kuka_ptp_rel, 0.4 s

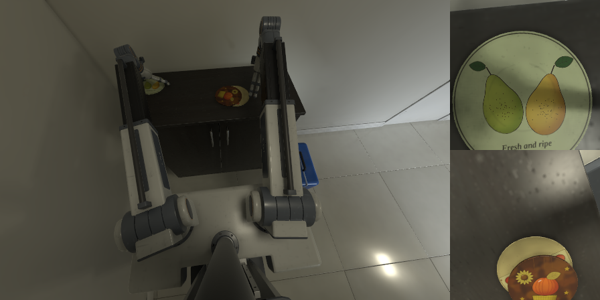R joints 7 104 197 0 -104 -163, 644 -241 97, -1 1 -100, -91 41 1, 126, tips 0 -92 134, 12 91 136, -12 91 135. L joints 14 94 276 6 -73 67, 812 339 10, 36 -2 -93, -14 -99 -3, 126, tips 0 101 127, 12 -99 131, -12 -99 131. Torso joints 685. Camera 24 -7 635, 44 -5 -90, -11 -99 0

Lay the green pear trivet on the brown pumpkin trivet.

L: PTP_REL {A1 0.01, A2 -0.80, A3 -0.4, A4 0.03, A5 0.79, A6 -0.10}
